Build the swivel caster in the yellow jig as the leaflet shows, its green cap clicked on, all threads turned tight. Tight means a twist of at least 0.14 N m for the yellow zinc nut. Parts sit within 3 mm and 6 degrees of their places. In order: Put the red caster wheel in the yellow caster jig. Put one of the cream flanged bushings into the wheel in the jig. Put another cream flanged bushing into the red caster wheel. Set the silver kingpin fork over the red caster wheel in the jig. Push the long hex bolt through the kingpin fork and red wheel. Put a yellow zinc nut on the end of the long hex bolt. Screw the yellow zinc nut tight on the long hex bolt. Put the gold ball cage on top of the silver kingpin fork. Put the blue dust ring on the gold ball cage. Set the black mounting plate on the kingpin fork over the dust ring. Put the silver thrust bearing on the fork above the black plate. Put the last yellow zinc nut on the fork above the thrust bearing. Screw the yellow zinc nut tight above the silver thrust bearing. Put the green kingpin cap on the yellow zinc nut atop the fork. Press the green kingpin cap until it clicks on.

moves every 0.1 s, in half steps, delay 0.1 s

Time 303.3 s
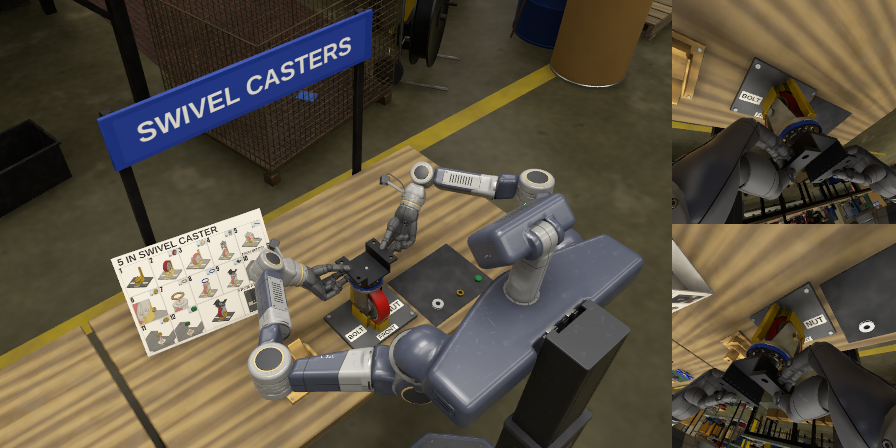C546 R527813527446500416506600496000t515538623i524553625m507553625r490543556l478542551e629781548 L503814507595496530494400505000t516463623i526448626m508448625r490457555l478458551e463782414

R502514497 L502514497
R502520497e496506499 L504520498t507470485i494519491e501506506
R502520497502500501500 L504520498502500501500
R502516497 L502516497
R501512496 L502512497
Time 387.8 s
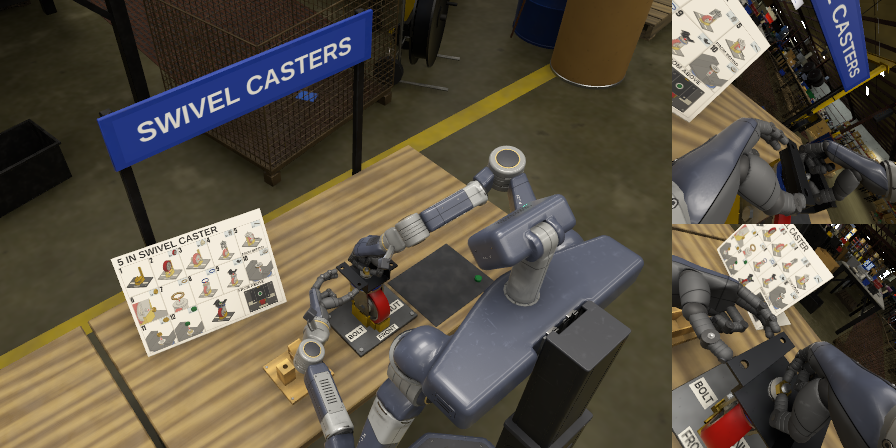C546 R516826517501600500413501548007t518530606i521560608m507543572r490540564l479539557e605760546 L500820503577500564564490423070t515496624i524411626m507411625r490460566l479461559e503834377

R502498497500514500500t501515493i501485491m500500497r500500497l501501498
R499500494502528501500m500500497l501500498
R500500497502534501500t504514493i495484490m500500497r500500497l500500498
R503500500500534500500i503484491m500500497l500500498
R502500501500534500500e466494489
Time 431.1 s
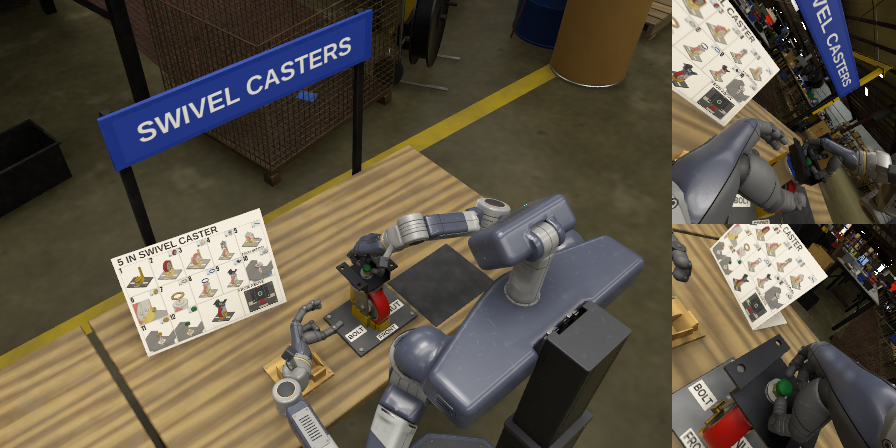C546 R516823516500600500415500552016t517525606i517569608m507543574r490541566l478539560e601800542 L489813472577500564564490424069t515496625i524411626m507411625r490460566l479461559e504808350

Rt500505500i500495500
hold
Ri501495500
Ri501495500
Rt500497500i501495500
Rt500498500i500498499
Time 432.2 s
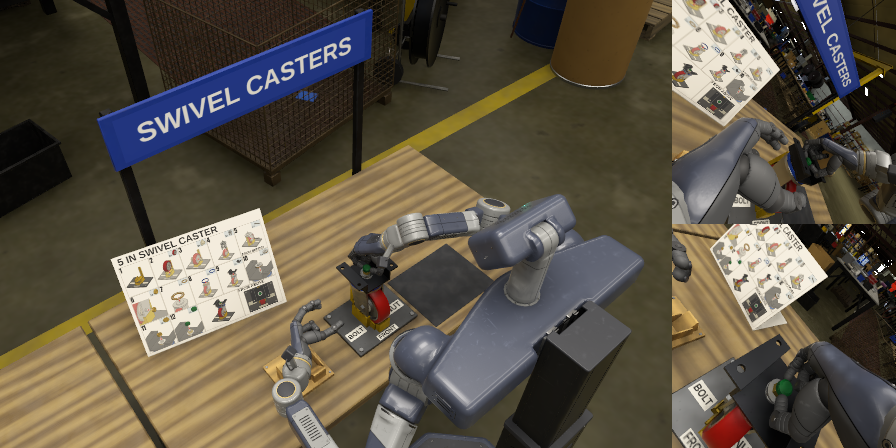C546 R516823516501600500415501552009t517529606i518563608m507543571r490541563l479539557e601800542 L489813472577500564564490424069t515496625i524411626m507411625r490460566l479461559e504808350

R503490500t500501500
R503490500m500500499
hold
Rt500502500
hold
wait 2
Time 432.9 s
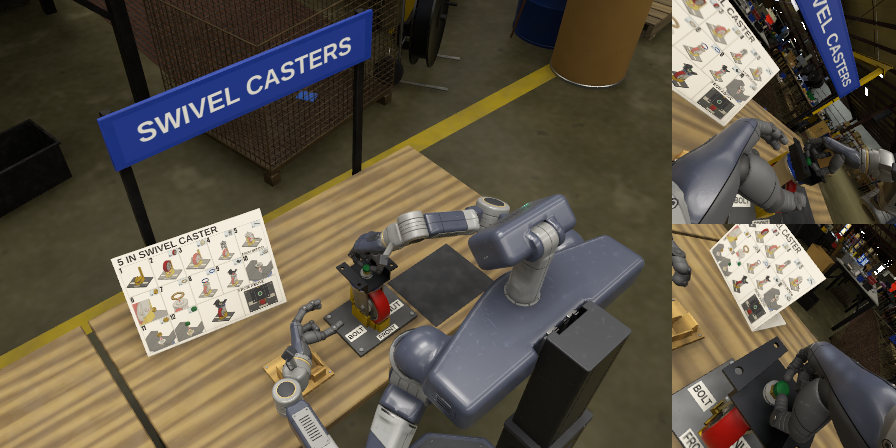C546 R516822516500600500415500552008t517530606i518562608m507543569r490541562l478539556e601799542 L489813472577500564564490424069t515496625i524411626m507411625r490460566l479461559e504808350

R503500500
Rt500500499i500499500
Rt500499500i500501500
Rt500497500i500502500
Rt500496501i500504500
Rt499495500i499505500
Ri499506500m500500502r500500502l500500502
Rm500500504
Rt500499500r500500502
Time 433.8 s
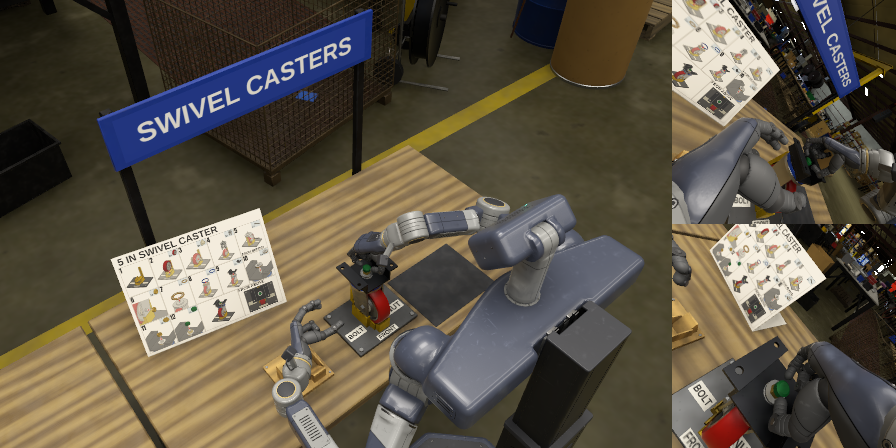C546 R516822516500600500415500552017t516524606i517569608m507543570r490540563l478539557e601799542 L489813472577500564564490424069t515496625i524411626m507411625r490460566l479461559e504808350

Rm500500503r500500502l501500502
R503494500
R503474500
R508452499t500496500i500504499r500500501
R538444502t498489505i498512505e514474512
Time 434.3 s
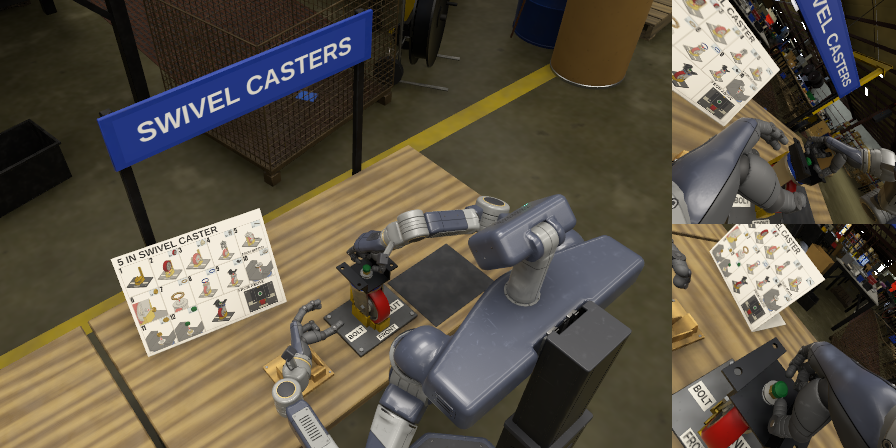C546 R516818516500600500415500552018t517524606i517570608m507543574r490540565l479539559e599796543 L489813472577500564564490424069t515496625i524411626m507411625r490460566l479461559e504808350

R571448506t498485512i498519516e545482516
R598462510t499479517i499524517e567496515
R611478512t498476512i500523509e595494515
R616484512t501480505e612486510
R614486511t500489499i500507498e625474502
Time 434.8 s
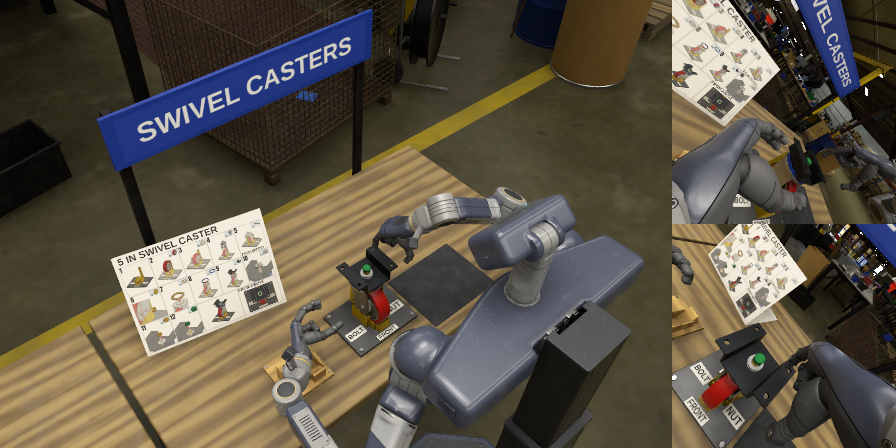C546 R539807519500600500415500552062t514495624i515602625m507543574r490540566l479539560e621793546 L489813472577500564564490424069t515496625i524411626m507411625r490460566l479461559e504808350

R609488508t501495499e620486489
R602488508e615496475
R579490506e602490473
R553492505e569492478
R528496502
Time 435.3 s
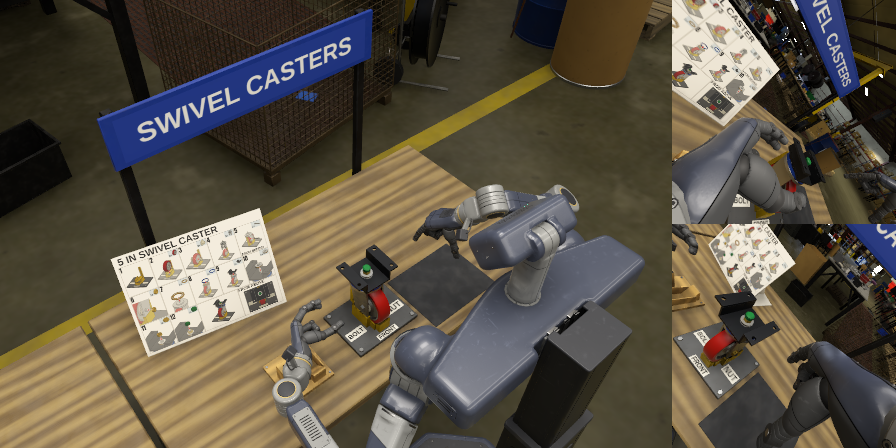C546 R564804521500600500415500552072t515487623i515606623m507543574r490540566l479539560e649790541 L490813472577500564564490423069t515496625i524411626m507411625r490460566l479461559e503809350

hold
hold
hold
hold
hold
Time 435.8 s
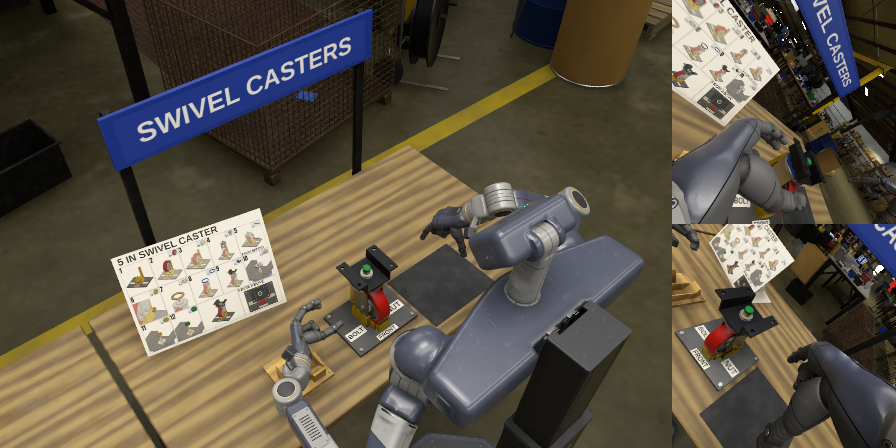C546 R566804522500600500415500552072t515488623i515606623m507543574r490540566l479539560e650790540 L489813472577500564564490424069t515496625i524411626m507411625r490460566l479461559e503809350

hold
hold
hold
hold
hold
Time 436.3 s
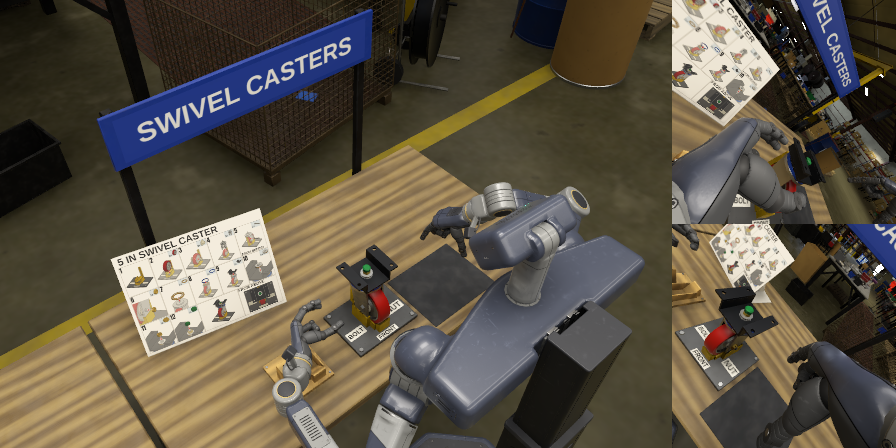C546 R566804521500600500415500552072t515488623i515606623m507543574r490540566l479539560e650790540 L489813472577500564564490424069t515496625i524411626m507411625r490460566l479461559e503808350

hold
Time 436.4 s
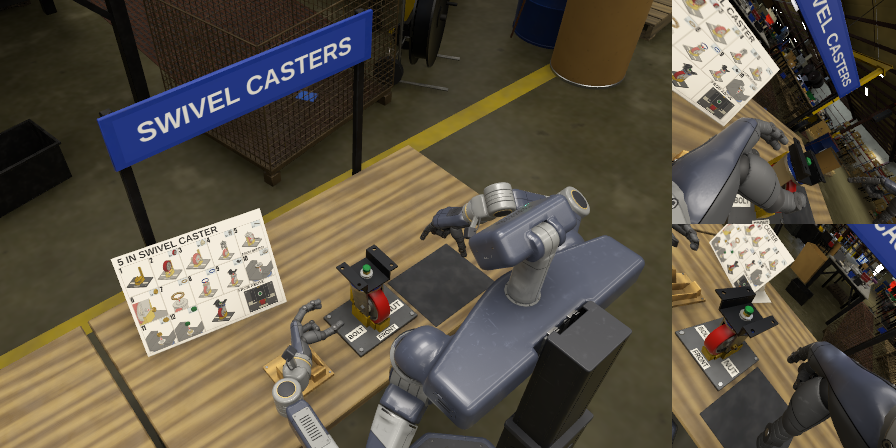C546 R566804521500600500415500552072t515488623i515606623m507543574r490540566l479539560e650790540 L489813472577500564564490424069t515496625i524411626m507411625r490460566l479461559e503808350

hold
hold
hold
hold
hold
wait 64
done
